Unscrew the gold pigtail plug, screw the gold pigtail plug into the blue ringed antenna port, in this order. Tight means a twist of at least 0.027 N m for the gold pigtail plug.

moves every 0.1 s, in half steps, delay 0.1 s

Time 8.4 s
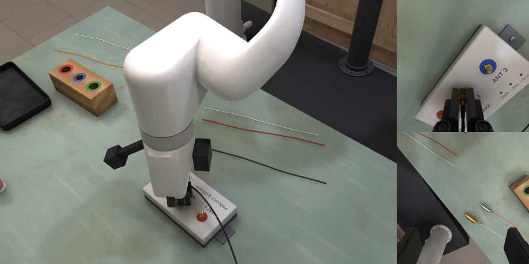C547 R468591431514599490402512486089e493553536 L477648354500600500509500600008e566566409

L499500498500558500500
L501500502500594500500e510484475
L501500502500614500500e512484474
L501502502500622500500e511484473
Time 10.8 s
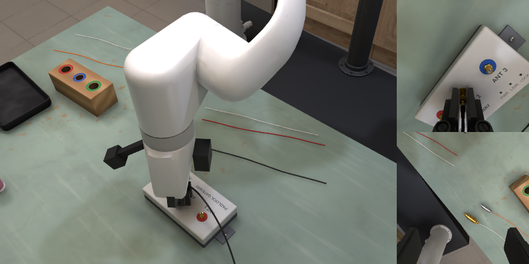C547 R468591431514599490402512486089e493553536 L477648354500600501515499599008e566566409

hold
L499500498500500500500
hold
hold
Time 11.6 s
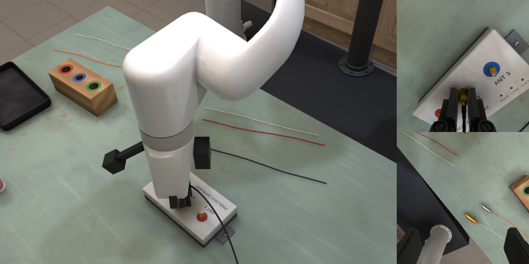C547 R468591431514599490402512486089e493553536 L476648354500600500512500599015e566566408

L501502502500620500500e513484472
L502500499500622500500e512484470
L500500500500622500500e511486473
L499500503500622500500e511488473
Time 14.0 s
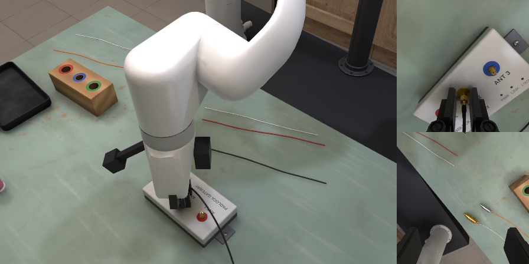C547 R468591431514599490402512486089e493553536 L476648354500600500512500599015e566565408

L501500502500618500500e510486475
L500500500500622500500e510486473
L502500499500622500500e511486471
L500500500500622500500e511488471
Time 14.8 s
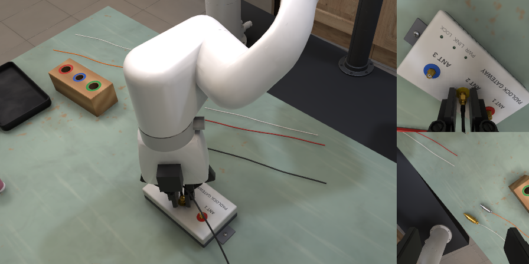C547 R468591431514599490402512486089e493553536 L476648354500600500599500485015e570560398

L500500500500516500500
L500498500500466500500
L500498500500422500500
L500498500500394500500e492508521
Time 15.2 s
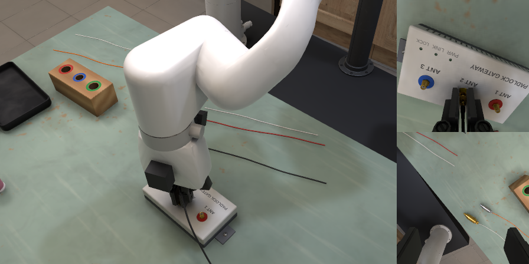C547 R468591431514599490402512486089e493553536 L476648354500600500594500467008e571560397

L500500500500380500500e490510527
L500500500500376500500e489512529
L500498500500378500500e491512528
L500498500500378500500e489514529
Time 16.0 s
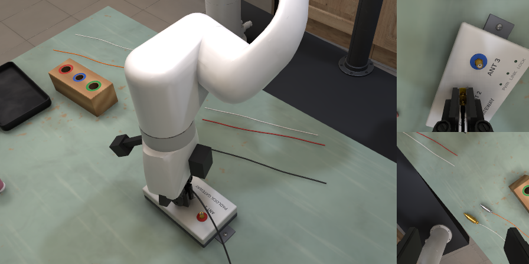C547 R468591431514599490402512486089e493553536 L477648354500600501531499595007e567565407

L499498498498484501507
L499498498500532500500
L501502502502578499500
L501502502500606500500e511484473
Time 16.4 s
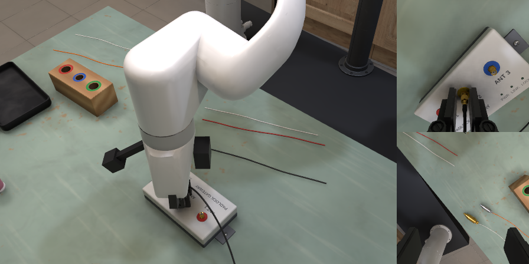C547 R468591431514599490402512486089e493553536 L476648354500600500512500599015e566566408

L500502500500620500500e511484473
L501502502500624500500e511486473
L501500497500622500500e511486473
L502498499500622500500e511488473
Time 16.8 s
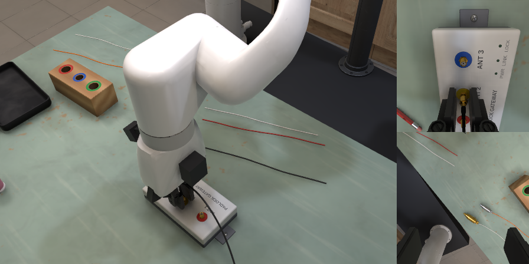C547 R468591431514599489402512486089e493553536 L476648354500600500578500563015e568562403

L499500503500622500500e510490475
L500500500500618500500e509492476
L500500500500600500500e507494481
L500500500500570500485
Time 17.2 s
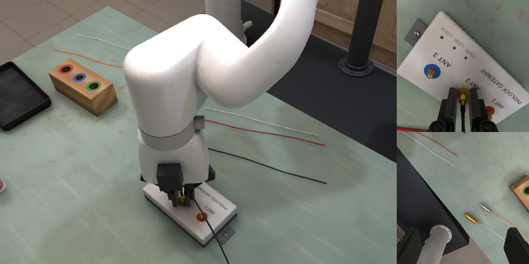C547 R468591431514599490402512486089e493553536 L476648354500600500599500485015e570560398

L499500503500516500500
L500500500500466500500
L499500498500422500500
L499500498500394500500e492508521
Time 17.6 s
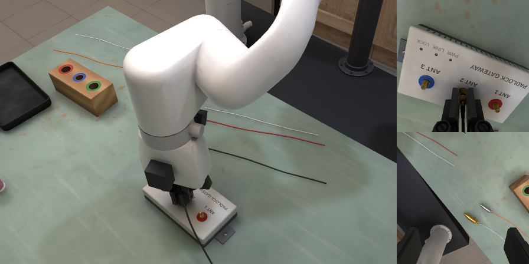C547 R468591431514599490402512486089e493553536 L477648354500600500594500467008e571560396

L499500498500380500500e491510528
L499500498498378501500e490512531
L499500498498378501500e491512528
L499500498500378500500e489514529
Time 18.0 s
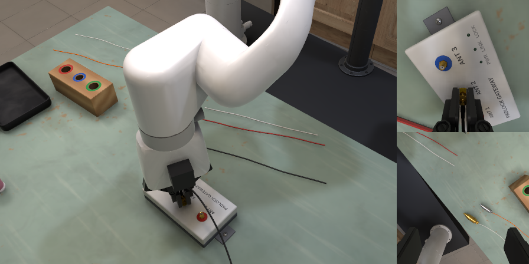C547 R468591431514599490402512486089e493553536 L476648354500600500591500541008e569562401

L499500498500376500500e488516530
L499500498499382498500e487518533
L499500498497402499500e489516527
L499500498498428501500e492512521
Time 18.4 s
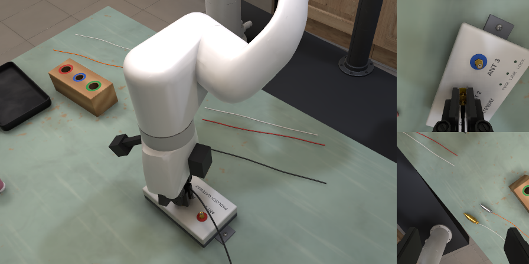C547 R468591431514599490402512486089e493553536 L476648354500600501531499595008e567565407

L499500498498460501500
L499500498500484500500
hold
hold
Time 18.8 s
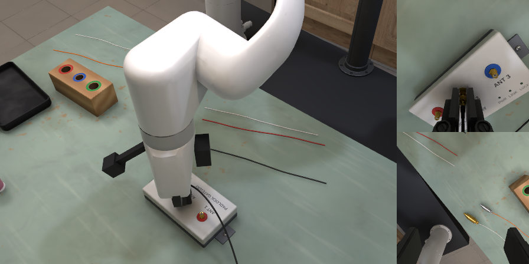C547 R468591431514599490402512486089e493553536 L476648354500600500497500600008e566566409

L499500498500524500510
L499500498500552500507
L502500499500584500500
L501502502500606500500e513484476
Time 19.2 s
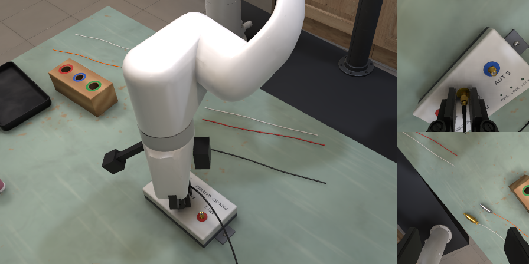C547 R468591431514599490402512486089e493553536 L476648354500600500512500599015e566565408

L501500502500618500500e513486476
L500500500500622500500e512486474
L500500500500622500500e511486473
L500500500500622500500e511488473
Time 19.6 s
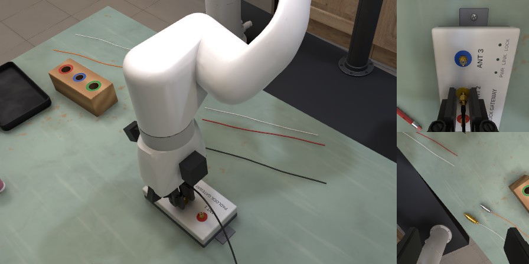C547 R468591431514599490402512486089e493553536 L476648354500600500578500563015e569562403

L501500502500622500500e510488475
L500498500501618502500e509490478
L500500500500598500500
L500500500500570500485
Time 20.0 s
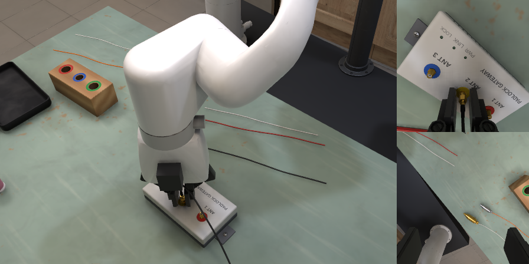C547 R468591431514599490402512486089e493553536 L477648354500600500599500485015e571560398

L498500501500518500500
L499500498500466500500
L500500500500420500500
L500500500500394500500e492508521
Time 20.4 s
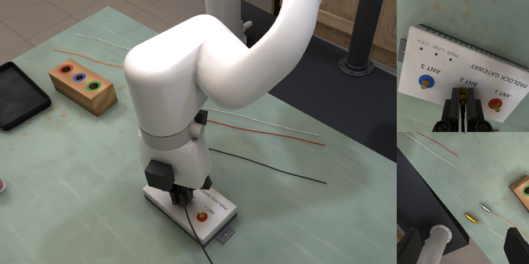C547 R468591431514599490402512486089e493553536 L476648354500600500594500466008e571560396

L500500500500382500500e489510527
L500500500500378500500e489512529
L500500500500378500500e489512529
L499500498500378500500e489514529
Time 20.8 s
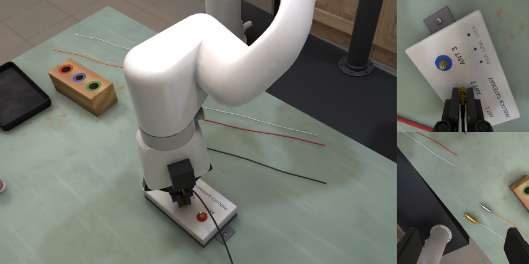C547 R468591431514599490402512486089e493553536 L477648354500600500591500541008e569561401

L499500498500376500500e488516530
L499500498499382498500e488518530
L499500498497400499500e489516527
L499500498498432501510e493512519
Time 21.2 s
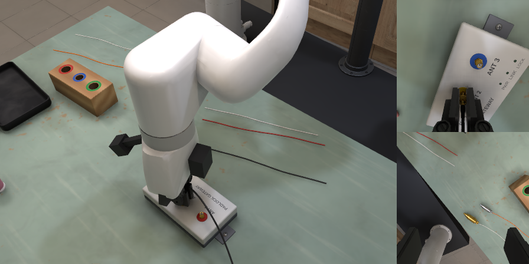C547 R468591431514599490402512486089e493553536 L477648354500600501540499592008e567565407

L499500498498482501507
L499500498500532500500
L501502502500580500500
L500500500500608500500e511484473
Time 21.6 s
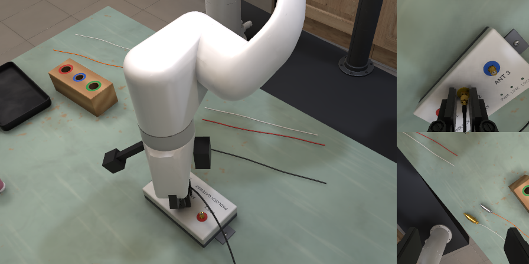C547 R468591431514599490402512486089e493553536 L476648354500600500512500599015e566565408

L500500500500620500500e511486473
L501500502500620500500e510486473
L501500502500622500500e511486473
L502500499500622500500e510488473
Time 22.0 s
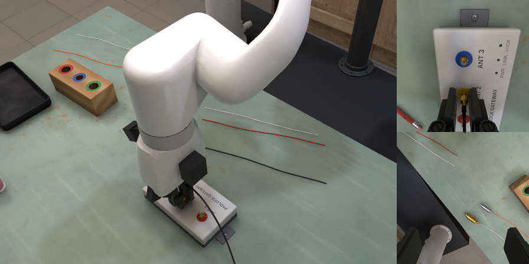C547 R468591431514599490402512486089e493553536 L476648354500600500578500563015e569562403

L498500501500622500500e508490474
L500500500500618500500e509492476
L500500500500598500500e507494481
L500500500500570500485e505496487
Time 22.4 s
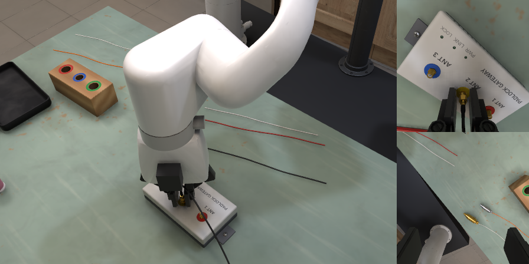C547 R468591431514599490402512486089e493553536 L476648354500600500600500495015e571560398

L500500500500516500500e501500497
L500500500500466500500e498502505
L500500500500422500500e496506515
L500500500500394500500e492508521
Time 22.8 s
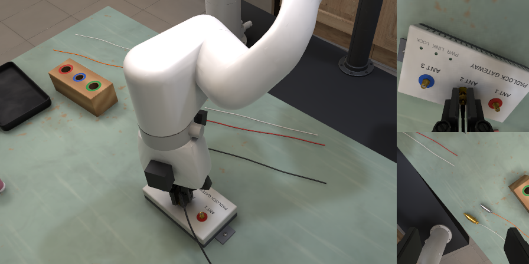C547 R468591431514599490402512486089e493553536 L476648354500600500594500466008e571560396

L500500500500380500500e491510524
L500500500500378500500e492510526
L500500500500378500500e490512527
L500500500500378500500e489514529
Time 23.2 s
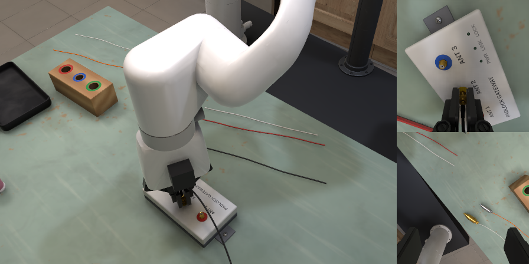C547 R468591431514599490402512486089e493553536 L477648354500600500591500541008e569561401

L500500500500378500500e488516530
L500500500498380501500e488518530
L497500499498402501500e488516526
L497500499500430500510
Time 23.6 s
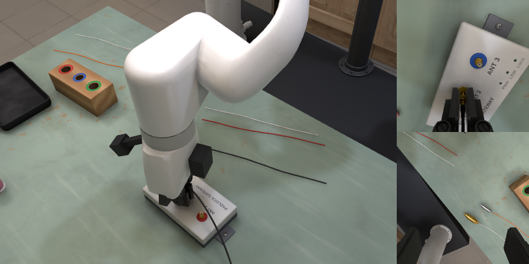C547 R468591431514599490402512486089e493553536 L477648354500600500531500595008e567564407

L499500498500482500507
L499500498500532500500
L500502500500580500500
L500500500500608500500e510484475
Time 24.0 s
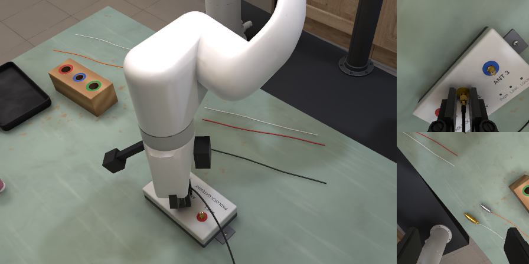C547 R468591431514599490402512486089e493553536 L477648354500600500512500599015e567565408

L501500502500620500500e512486474
L501500502500620500500e512486474
L501500497500622500500e511486473
L501500497500622500500e510488473
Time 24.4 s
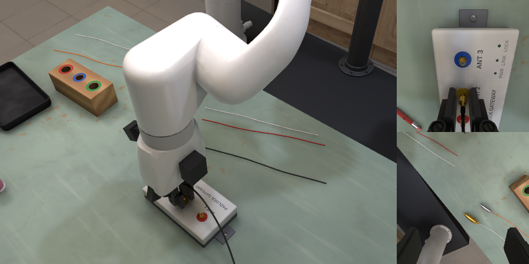C547 R468591431514599489402512486089e493553536 L476648354500600500578500563015e569562402

L498500501500622500500e510490475
L500500500500618500500e509490478
L500498500500598500500e508492483
L501500502500570500485e506496489
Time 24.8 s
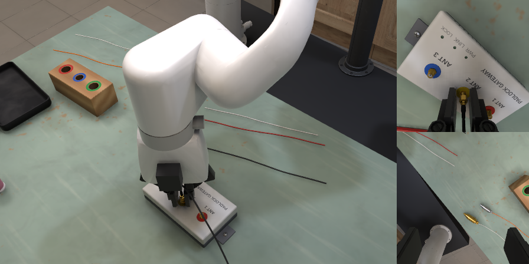C547 R468591431514599490402512486089e493553536 L476648354500600500599500485015e571560397

L499500503500518500500e501498497
L500500500500468500500e498502505
L500500500500420500500e495506513
L500500500500394500500e494508520
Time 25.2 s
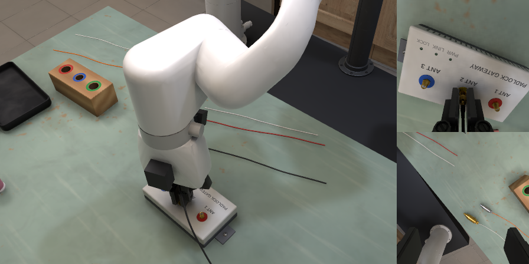C547 R468591431514599490402512486089e493553536 L476648354500600500592500461008e571560396

L500500500500380500500e491510524
L500500500500380500500e490510527
L499500498500378500500e490512527
L499500498500376500500e489514529
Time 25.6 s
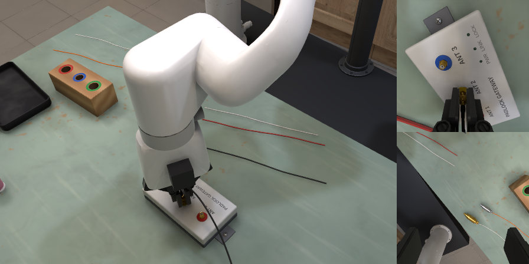C547 R468591431514599490402512486089e493553536 L477648354500600500591500541008e569561401

L499500498498376501500e488516530
L499500498498382501500e488516532
L499500498498402501500
L499500498500428500500
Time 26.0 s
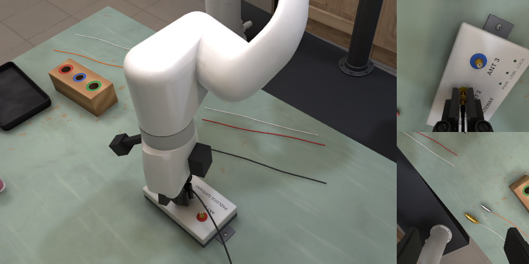C547 R468591431514599490402512486089e493553536 L477648354500600500531500595008e567564406

L499500498500460500500
hold
hold
hold
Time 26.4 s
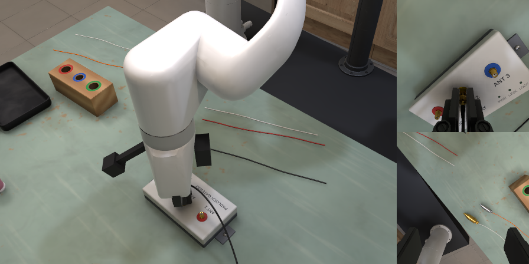C547 R468591431514599490402512486089e493553536 L477648354500600501497499600008e566566409

L499500498500524500510
L499500498500550500507
L500500500500582500500e508488483
L501502502500608500500e509486478
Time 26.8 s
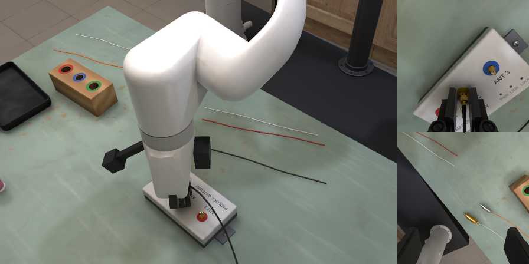C547 R468591431514599490402512486089e493553536 L476648354500600500512500599017e567565407

L501502502500620500500e512484474
L501500497500622500500e512484470
L500498500500622500500e511486473
L501500502500622500500e510488475
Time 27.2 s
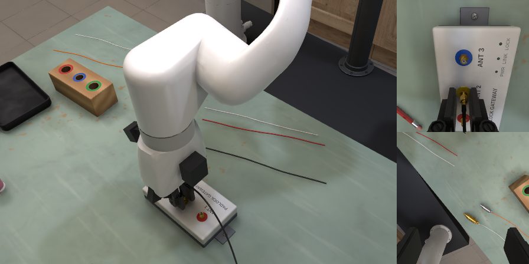C547 R468591431514599490402512486089e493553536 L477648354500600500577500563015e569562402

L500500500500622500500e510490475
L500500500500620500500e509490476
L498500501500600500500e507494481
L500500500500570500485e506496489
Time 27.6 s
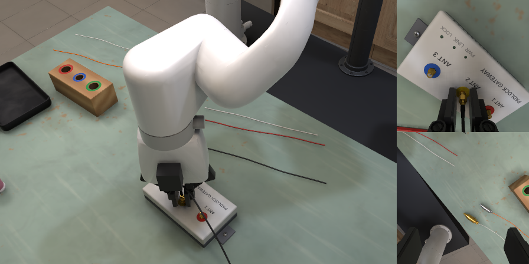C547 R468591431514599490402512486089e493553536 L476648354500600500599500485015e571560397

L500500500500518500500e501498497
L500500500500466500500e498502505
L500500500500420500500e495504513
L500500500500394500500e494506520
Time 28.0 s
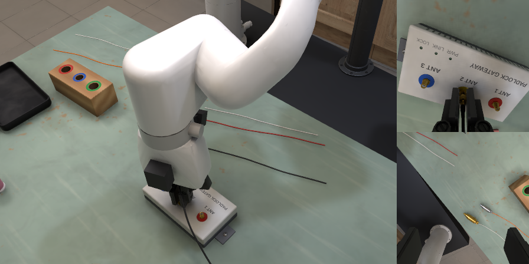C547 R468591431514599490402512486089e493553536 L476648354500600500592500461008e571560396

L500500500500382500500e493508523
L500500500500378500500e492510526
L500500500500378500500e491512528
L500500500500378500500e489514529
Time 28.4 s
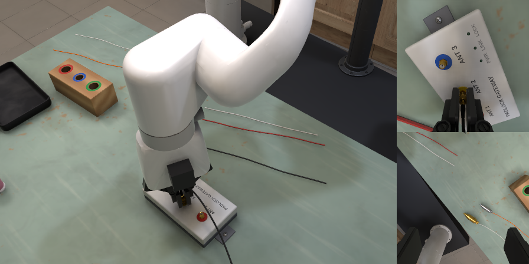C547 R468591431514599490402512486089e493553536 L477648354500600500595500532008e569561400

L500500500498378501500e490516531
L498500501498380501500e488516532
L497500499498400501500e490516525
L497500499500430500510e491512518
